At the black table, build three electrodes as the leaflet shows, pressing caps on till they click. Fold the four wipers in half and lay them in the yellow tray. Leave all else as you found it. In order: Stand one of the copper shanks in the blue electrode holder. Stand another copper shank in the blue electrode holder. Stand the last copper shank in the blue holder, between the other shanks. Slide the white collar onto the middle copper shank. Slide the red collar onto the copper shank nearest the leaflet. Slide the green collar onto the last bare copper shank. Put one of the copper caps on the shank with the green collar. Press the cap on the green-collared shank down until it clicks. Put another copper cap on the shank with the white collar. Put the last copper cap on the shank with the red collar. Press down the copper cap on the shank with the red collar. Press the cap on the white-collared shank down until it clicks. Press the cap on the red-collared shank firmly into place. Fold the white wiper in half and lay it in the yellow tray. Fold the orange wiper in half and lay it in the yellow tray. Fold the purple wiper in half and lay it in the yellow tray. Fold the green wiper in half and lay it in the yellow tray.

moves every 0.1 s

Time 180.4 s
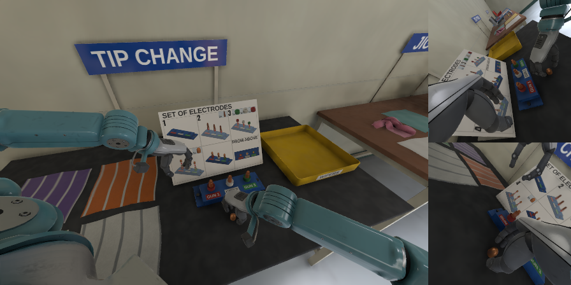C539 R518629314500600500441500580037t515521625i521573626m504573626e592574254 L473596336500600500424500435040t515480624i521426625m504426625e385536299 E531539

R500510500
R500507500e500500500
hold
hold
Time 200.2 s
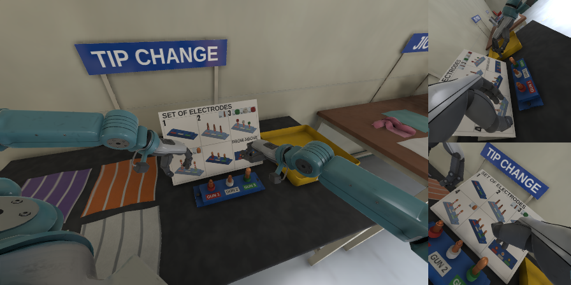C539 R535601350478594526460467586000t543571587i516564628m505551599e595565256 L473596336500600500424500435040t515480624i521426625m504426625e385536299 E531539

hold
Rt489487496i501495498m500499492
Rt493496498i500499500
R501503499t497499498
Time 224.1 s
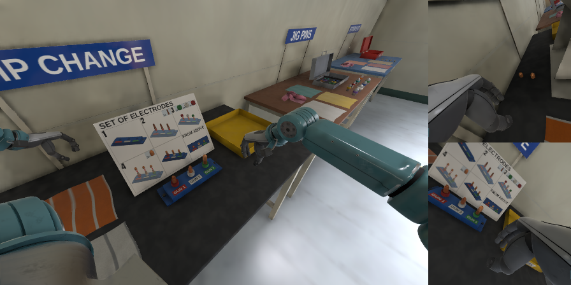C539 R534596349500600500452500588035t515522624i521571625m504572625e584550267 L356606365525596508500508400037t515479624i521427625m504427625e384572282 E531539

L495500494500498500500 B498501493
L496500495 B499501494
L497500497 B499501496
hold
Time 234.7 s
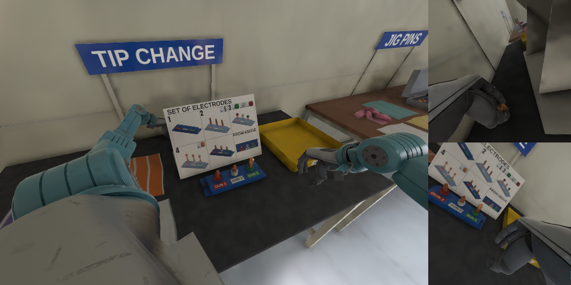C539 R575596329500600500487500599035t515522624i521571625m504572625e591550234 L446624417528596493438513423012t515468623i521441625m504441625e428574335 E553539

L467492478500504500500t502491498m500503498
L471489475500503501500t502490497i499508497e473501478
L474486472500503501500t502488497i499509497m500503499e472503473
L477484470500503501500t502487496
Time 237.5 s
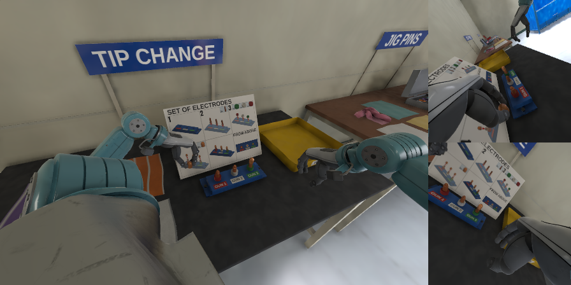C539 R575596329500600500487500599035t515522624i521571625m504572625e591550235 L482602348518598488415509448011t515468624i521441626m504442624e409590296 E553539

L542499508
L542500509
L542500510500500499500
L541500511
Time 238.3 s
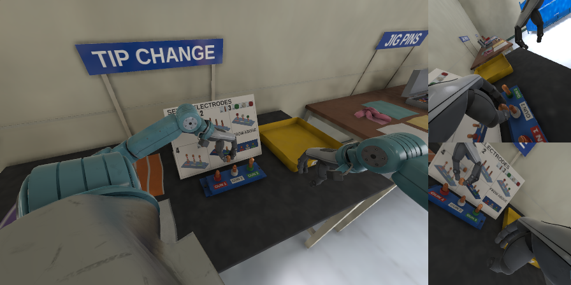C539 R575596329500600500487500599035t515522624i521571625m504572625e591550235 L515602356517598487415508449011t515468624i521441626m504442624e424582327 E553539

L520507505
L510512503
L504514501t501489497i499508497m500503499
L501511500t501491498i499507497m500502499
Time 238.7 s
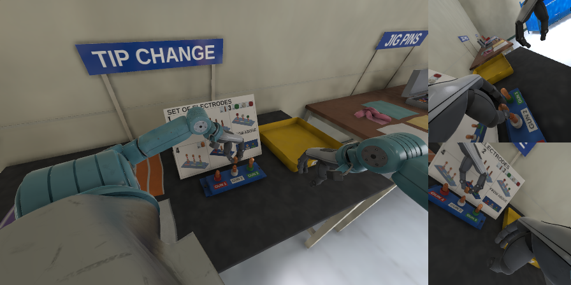C539 R575596329500600500487500599035t515522624i521571625m504572625e591550235 L523606358518598487415509448011t515468624i521441626m504442624e428583329 E553539

L500507500
hold
Li500506498
hold
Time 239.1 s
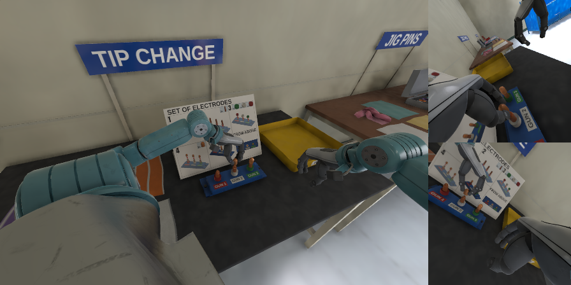C539 R575596329500600500487500599035t515522624i521571625m504572625e591550235 L523608358518598487415509448012t515468624i520441625m504442624e428584329 E553539

hold
hold
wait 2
L500501500500500501500
L500503499500500502500
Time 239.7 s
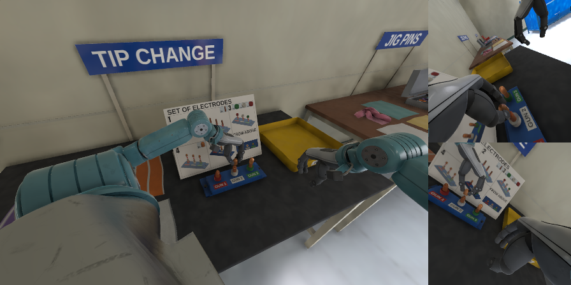C539 R575596329500600500487500599035t515522624i521571625m504572625e591550235 L523608358517598487415508448012t515468624i521441625m504442624e428584329 E553539

L501504499499500502500
L501503500499500502500
L501502500
L501502500500500501500
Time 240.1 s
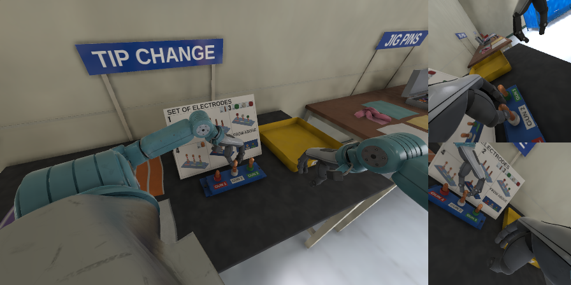C539 R575596329500600500487500599035t515522624i521571625m504572625e591550235 L523609358515598486415506448012t515468624i521441625m504442624e429583330 E553539

L500502499
hold
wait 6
L501501500499500500500
hold
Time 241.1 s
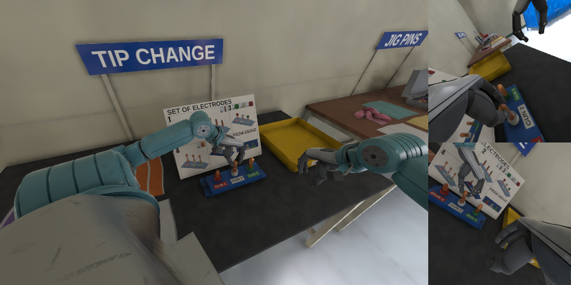C539 R575596329500600500487500599035t515522624i521571625m504572625e591550235 L523610357514598486415505448012t515468624i521441625m504442624e429583330 E553539

L501502500
L500503500
L500503500
L500503500
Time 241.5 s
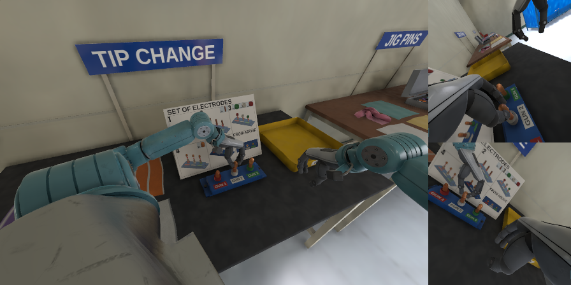C539 R575596329500600500487500599035t515522624i521571625m504572625e591550235 L523611357514598486415505448012t515468624i521441625m504442624e429584329 E553539

L500503500
L500503500
L500503500
hold
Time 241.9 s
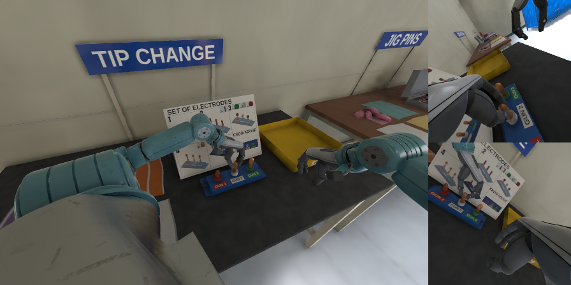C539 R575596329500600500487500599035t515522624i521571625m504572625e591550235 L523612357515598486415505448012t515468624i521441625m504442624e429584329 E553539

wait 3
L500501500t502489497i500507498
Lt501490497i500506498
Li499507498
Lt501488496i499508497
Lt502487496i499509497m500503499
Lt501489497i500507498
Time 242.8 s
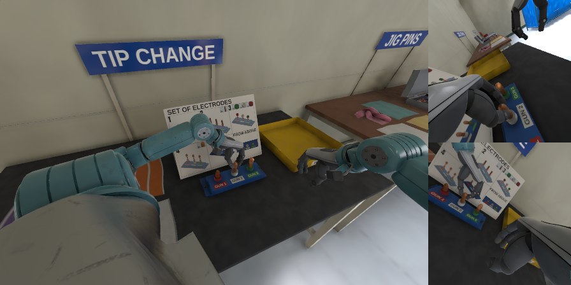C539 R575596329500600500487500599035t515522624i521571625m504572625e591550235 L523612357514598486415505448011t515468624i521441625m504442624e429584329 E553539

Lt500497499i500502499m500501499
Lt500501500i500499500m500499500
Lt500502500i500499500m500498500
Lt500502500i500498500m500498500
Lt500502500i500497500m500497500
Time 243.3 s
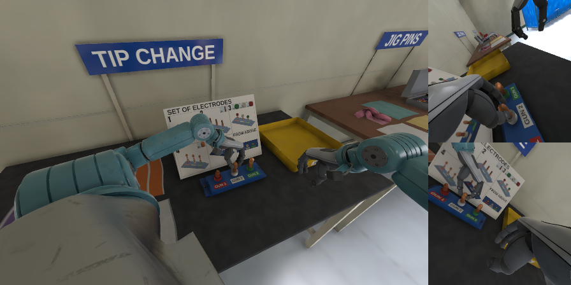C539 R575596329500600500487500599035t515522624i521571625m504572625e591550235 L523612357514598485415505448015t515470624i521439625m504440624e429584329 E553539

Lt500505500i500493500m500494500
Lt500508500i500490500m500490501
Lt500506500
Lm500494501
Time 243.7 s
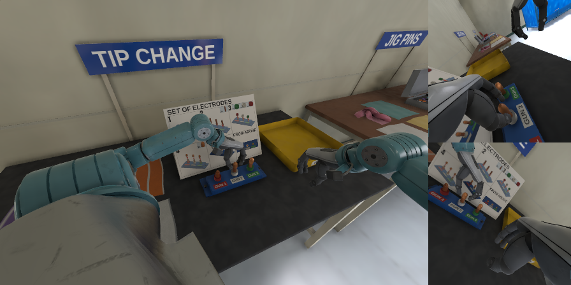C539 R575596329500600500487500599035t515522624i521571625m504572625e591550235 L523612357514598485415505448031t515477624i521430625m504431625e429584329 E553539

hold
hold
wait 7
L500498500
L500494500
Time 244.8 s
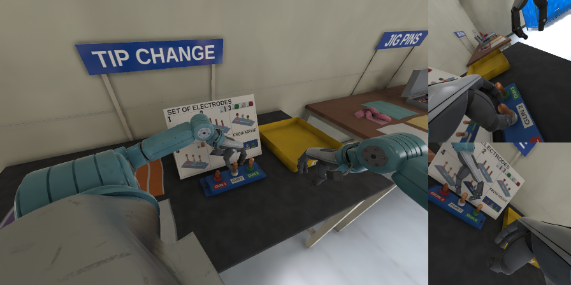C539 R575596329500600500487500599035t515522624i521571625m504572625e591550235 L523612357514598486415505448034t515478624i521429625m504429625e429584329 E553539

L500490500
L500487500
L500485500
L500485500
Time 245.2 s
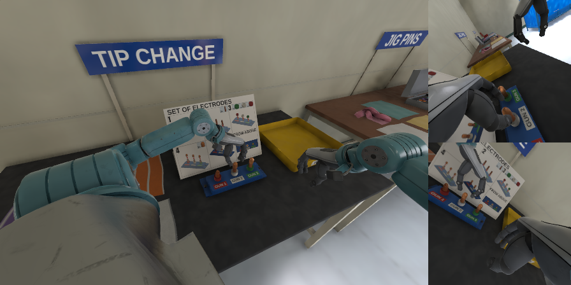C539 R575596329500600500487500599035t515522624i521571625m504572625e591550235 L523607357514598486415505448034t515478624i521429625m504429625e429582331 E553539

L500490500
hold
hold
hold
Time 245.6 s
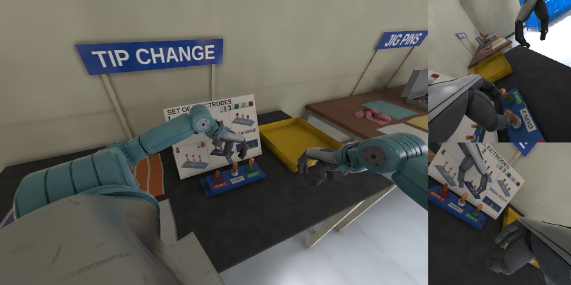C539 R575596329500600500487500599035t515522624i521571625m504572625e591550235 L523604357514598486415505448034t515478624i521429625m504429625e429581332 E553539

L500494500
L498489500
L490490498
L481495496
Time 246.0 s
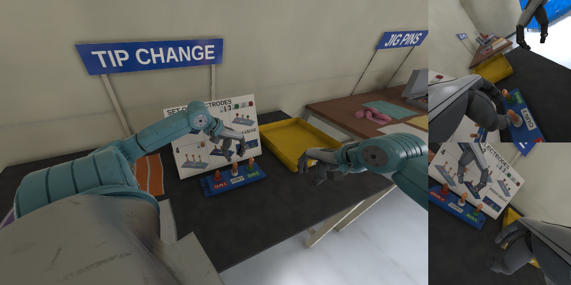C539 R575596329500600500487500599035t515522624i521571625m504572625e591550235 L520601357515598486415505448034t515478624i521429625m504429625e428580332 E553539

L473498494e482507482
L468499492
L463499491500500499500
L459499490501500499500
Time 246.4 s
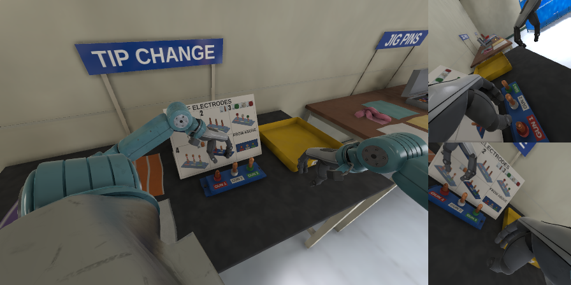C539 R575596329500600500487500599035t515522624i521571625m504572625e591550234 L508600354516598486415506448034t515478624i521429625m504429625e419584321 E553539

L457500490
L458500491500500500500
L458500492500501500500
L457501492500500500500
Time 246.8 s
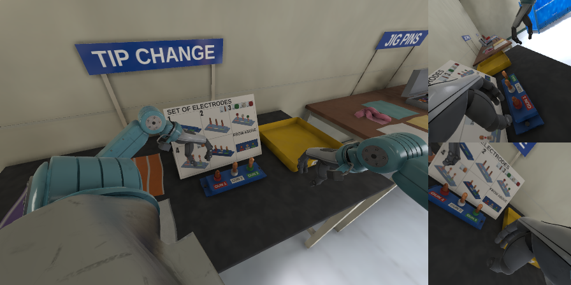C539 R575596329500600500487500599035t515522624i521571625m504572625e591550235 L488600350517598487415508448034t515478624i521429625m504429625e412588305 E553539

L457501493500499500500
L458501495500498500500
L458501498500497500500
L457502499500497500500
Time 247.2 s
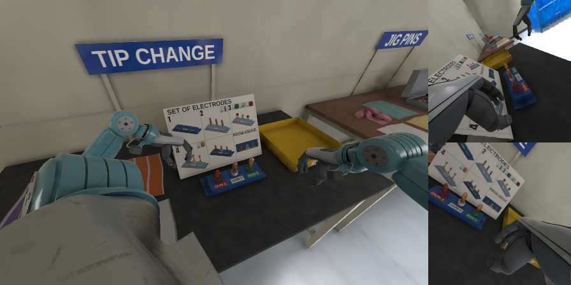C539 R575596329500600500487500599035t515522624i521571625m504572625e591550235 L472600348518598488416509446034t515478624i521429625m504429625e408590291 E553539

L457502499500497500500
L458502499500497500500
L459502501500497500500
L460503504500497500500
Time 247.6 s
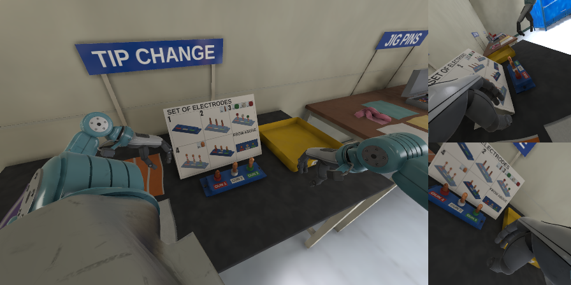C539 R575596329500600500487500599035t515522624i521571625m504572625e591550235 L452601348520598490419510442034t515478624i521429625m504429625e406589281 E553539

L464503510500495499500
L468504517500494499500
L472506525499492499500
L476507531499490499500
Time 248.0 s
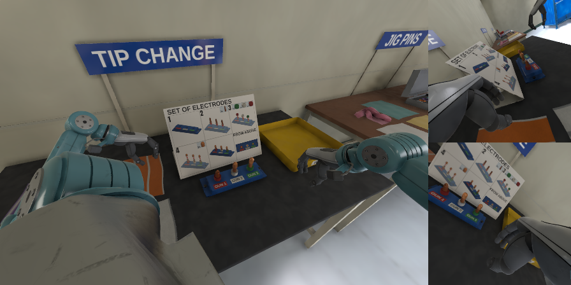C539 R575596329500600500487500599035t515522624i521571625m504572625e591550235 L439603356523597491426511434034t515478624i521429625m504429625e405588281 E553539

L479507534500489499500
L480507536500489498500
L480508537500489498500
L481508537500488499500
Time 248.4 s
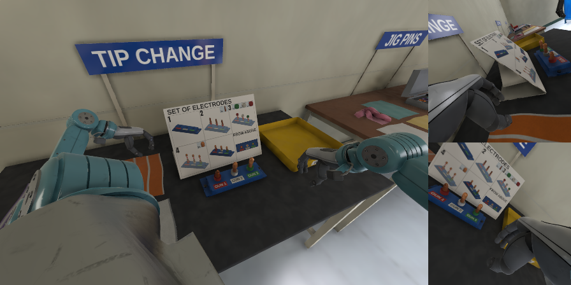C539 R575596329500600500487500599035t515522624i521571625m504572625e591550235 L430606372527596494438513423034t515478624i521429625m504429625e405587290 E553539

L481508537500488499500
L482507537500489498500
L485508538500489498500
L490509538500489499500
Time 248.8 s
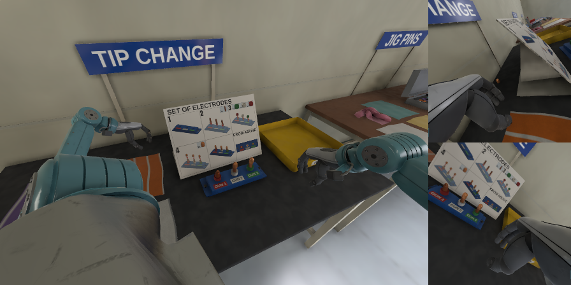C539 R575596329500600500487500599035t515522624i521571625m504572625e591550235 L423610388531595498452514414034t515478624i521429625m504429625e407585300 E553539

L497509538501488499500
L503509539501488498500
L508509539501488497500
L512510539501488498500
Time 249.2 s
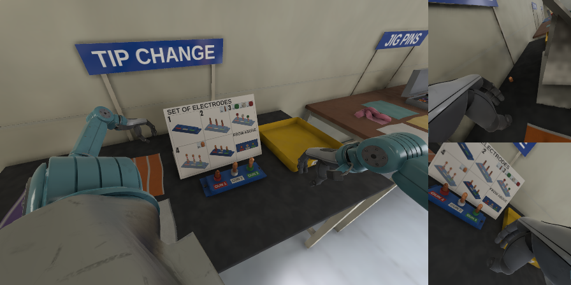C539 R575596329500600500487500599035t515522624i521571625m504572625e591550235 L424614404534594503468515407034t515478624i521429625m504429625e411583311 E553539

L514510539501488498500
L515510539501488497500
L517509537501489497500
L521509534501490498500
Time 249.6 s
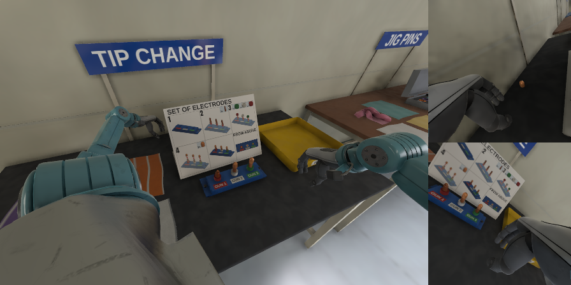C539 R575596329500600500487500599035t515522624i521571625m504572625e591550235 L431618420537592509484516403034t515478624i521429625m504429625e418582321 E553539

L527508530501494499500
L531507527
L535505524
L536505521
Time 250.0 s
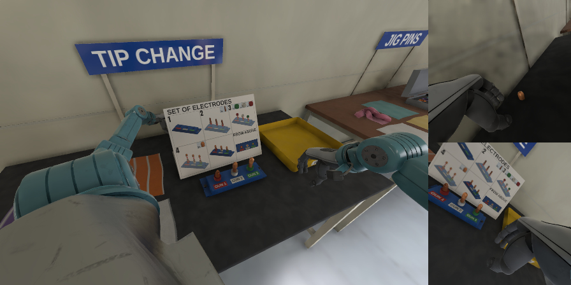C539 R575596329500600500487500599035t515522624i521571625m504572625e591550235 L444621431537592511487517402034t515478624i521429625m504429625e427580331 E553539

L534505518
L530504516
L525503513
L520503510
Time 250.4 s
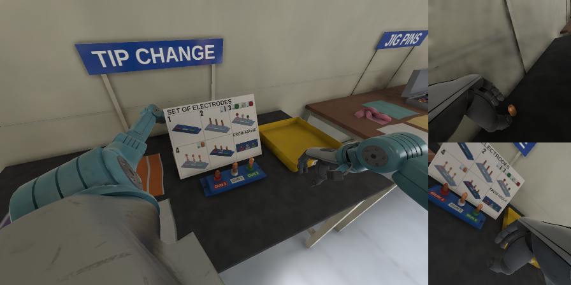C539 R575596329500600500487500599035t515522624i521571625m504572625e591550235 L456623438537592511487517402034t515478624i521429625m504429625e436578337 E553539

L515502508
L510501506
L506501503
hold
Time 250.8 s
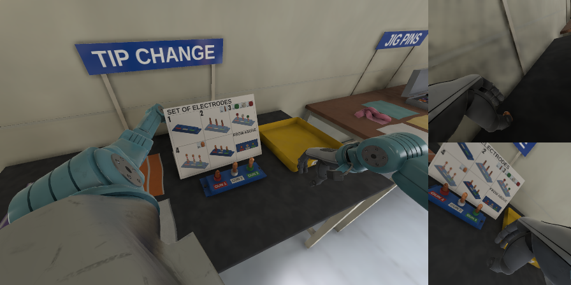C539 R575596329500600500487500599035t515522624i521571625m504572625e591550235 L460623440537592511487517402034t515478624i521429625m504429625e440577340 E553539

L500500500
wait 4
L500503500500499500500
L500506500499498500500
L500510500499497499500
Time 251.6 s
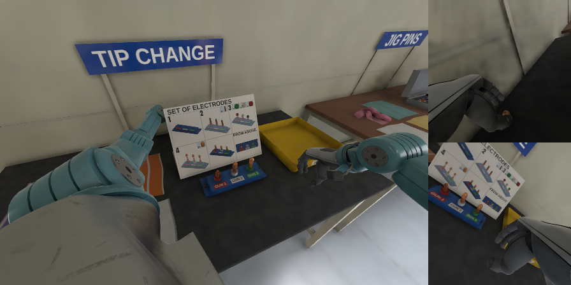C539 R575596329500600500487500599035t515522624i521571625m504572625e591550235 L460625440537592511488517402034t515478624i521429625m504429625e441577340 E553539

L500512500499496499500
L499512500499496499500
L499510500499497499500
L500508500499498500500
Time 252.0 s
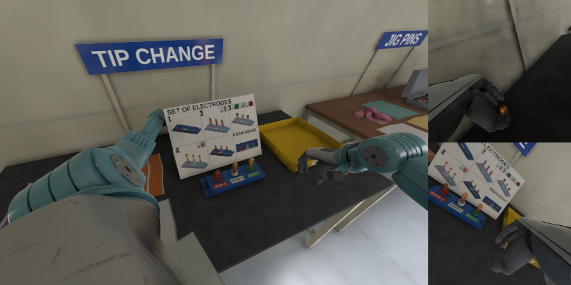C539 R575596329500600500487500599035t515522624i521571625m504572625e591550235 L460629440538592512494515401034t515478624i521429625m504429625e442578340 E553539

L500506500500498500500
L500503500500499500500
L500502500
hold
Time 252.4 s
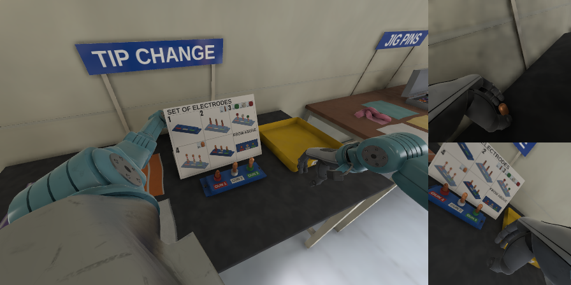C539 R575596329500600500487500599035t515522624i521571625m504572625e591550235 L460631440538592512495515401034t515478624i521429625m504429625e443579340 E553539

hold
Lt500500501
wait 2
Lt500501500
Lt500496500i500502500m500503500
Lt500491500i500508500m500508500
Lt500487500i500512500m500512500
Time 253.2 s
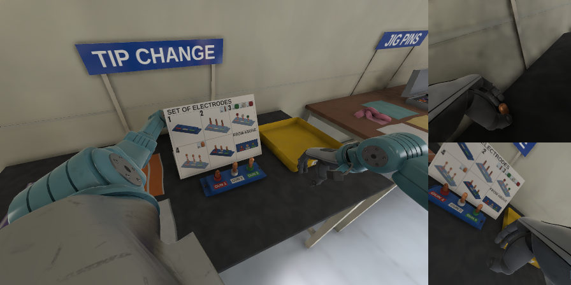C539 R575596329500600500487500599035t515522624i521571625m504572625e591550235 L460631440538592512495515401029t515475625i521431625m504431625e443578340 E553539

Lt500494499i500509500m500508500
Lt500494498i500503499m500502499
L500500500t501489497i499505498m500502499
Lt501490497i500504498
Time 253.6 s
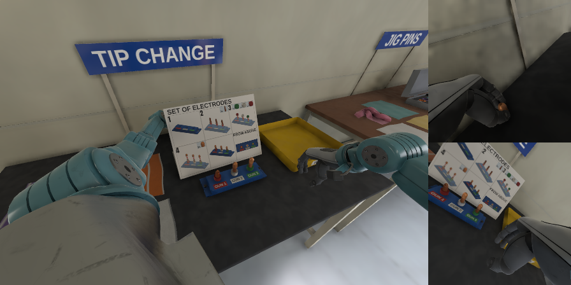C539 R575596329500600500487500599035t515522624i521571625m504572625e591550235 L460631440538592512495515401014t515467624i521438625m504438625e443579340 E553539

Lt500494499i500504499m500502500
Lt500493498i500505499m500502499
Lt501492498i499506499m500503499
Lt501491497i499506498
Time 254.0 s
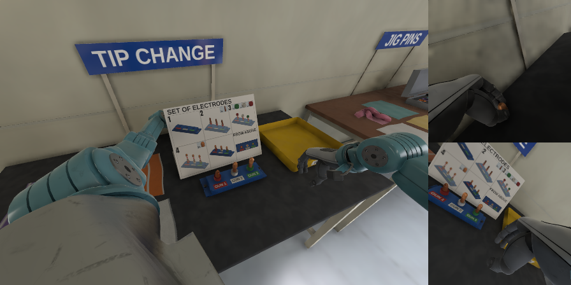C539 R575596329500600500487500599035t515522624i521571625m504572625e591550235 L460631440538592512495515401013t515466624i521438625m504439625e443579340 E553539

Li499507498m500504499
Lt501490498i500507498
hold
hold
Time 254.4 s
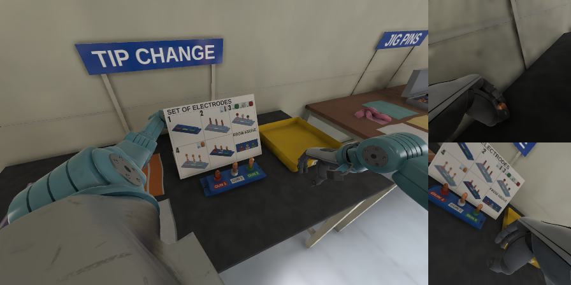C539 R575596329500600500487500599035t515522624i521571625m504572625e591550235 L460631440538592512495515401012t515466624i521439625m504440625e443579340 E553539

hold
hold
L500499500
L500497500
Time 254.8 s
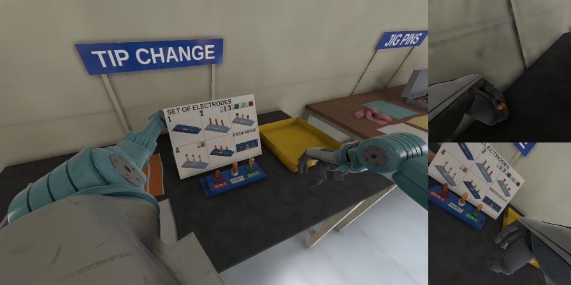C539 R575596329500600500487500599035t515522624i521571625m504572625e591550235 L460631440538592512495515401012t515466625i521439625m504439625e443579340 E553539

L500495500
L500493500
L500493500
L500493500
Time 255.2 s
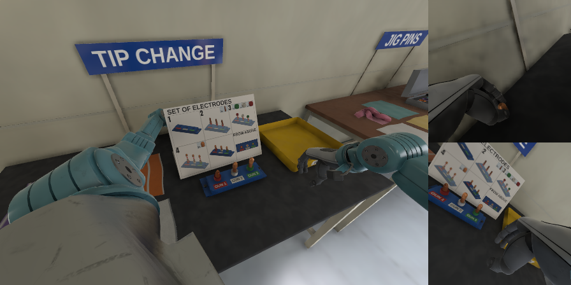C539 R575596329500600500487500599035t515522624i521571625m504572625e591550235 L460628440538592512495515401012t515466625i521439625m504439625e441579339 E553539

L500494500
L500495500
hold
hold
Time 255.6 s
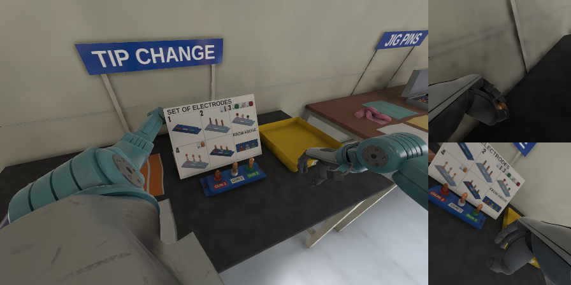C539 R575596329500600500487500599035t515522624i521571625m504572625e591550235 L460627440538592512495515401012t515466625i521439625m504439625e440579339 E553539

hold
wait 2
L494499497
L488498494500501500500
L483497491
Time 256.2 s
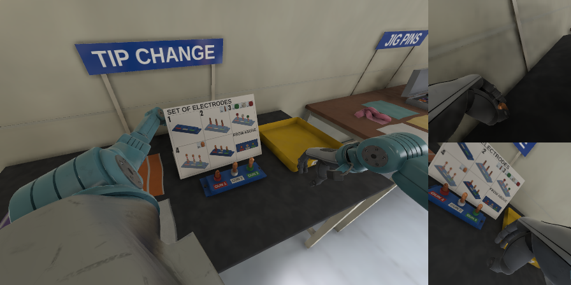C539 R575596329500600500487500599035t515522624i521571625m504572625e591550235 L456626438538592512494515401012t515466625i521439625m504439625e438579338 E553539

L479497489501502500500
L474497486501502500500
L470497483501503501500
L467496481500503501500t502490497i499506498m501504498
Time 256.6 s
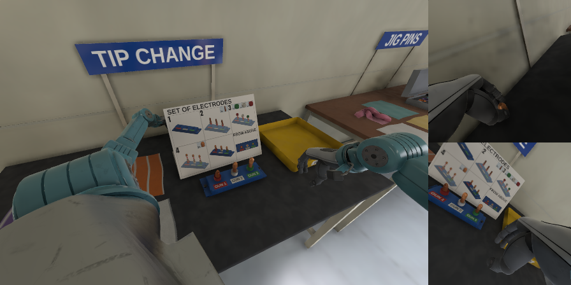C539 R575596329500600500487500599035t515522624i521571625m504572625e591550235 L445625432537592512491516402012t515466625i521439625m504439625e430581332 E553539

L466495479500503501500
L468493476500504501500
L472492473500506501500t501488496i500508498m500504498
L477490469500509500500t501486495i500509497m500505498
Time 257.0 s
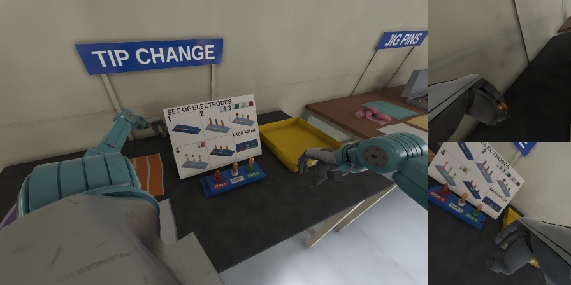C539 R575596329500600500487500599035t515522624i521571625m504572625e591550235 L432621421537592510484517403012t516466625i521439625m504440625e420582324 E553539

L482489466500512501500t501485495
L485488464499513501500
L487487463498513501500
L488487463498514501500e483495481
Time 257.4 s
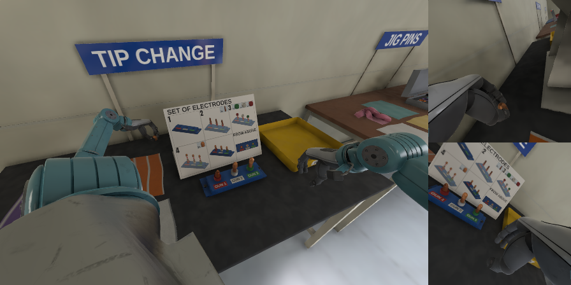C539 R575596329500600500487500599035t515522624i521571625m504572625e591550235 L425616405536593502466516407011t516466624i522439625m504440625e413583315 E553539

L490488463499514500500
L494488463499513500500
L499490462498513501500
L505491462498513501500
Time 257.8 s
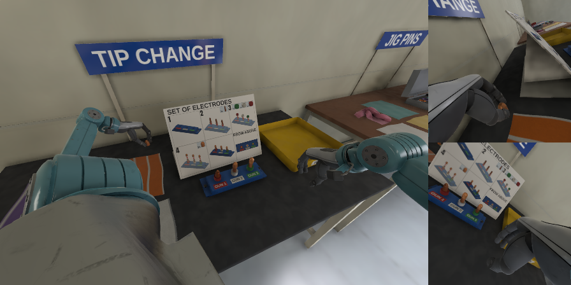C539 R575596329500600500487500599035t515522624i521571625m504572625e591550235 L423611389534594495448514415011t516466624i522439625m504440625e407582306 E553539

L511492463499513500500
L516493463499513500500
L519493463499513500500
L520493463498513500500
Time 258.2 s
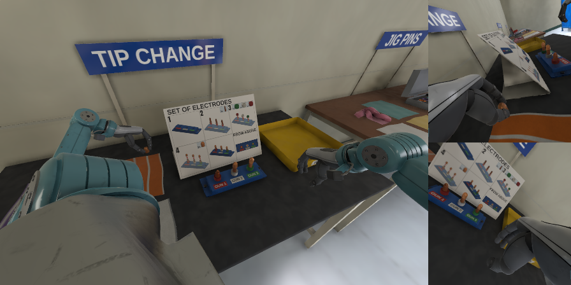C539 R575596329500600500487500599035t515522624i521571625m504572625e591550235 L430607373532594488434513426011t516466624i522439625m504440625e405585296 E553539

L521494463498513500500
L521494463499513500500
L521494463499513500500
L523494466499513500500
